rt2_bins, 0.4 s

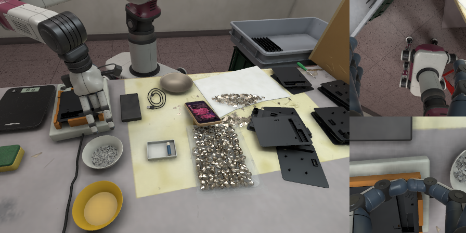R 366 -559 75, 8 10 -99, 79 -62 0, 0, tips 0 -9 129, 23 93 137, 0 6 131, -23 92 137. L 500 209 323, 0 0 -100, 0 -100 0, 126, tips 0 76 145, 23 -74 147, 0 -74 147, -23 -74 147. Camera 787 -799 489, -38 59 -72, 82 57 4

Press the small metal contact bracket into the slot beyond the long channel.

0 128 128 128 128 128 128 255 128 128 128 128 128 128 128 128 128 128 128 128 128 128 128 128 128 128 0 128 128 128 128 128 128 128 128 128 128 128 128
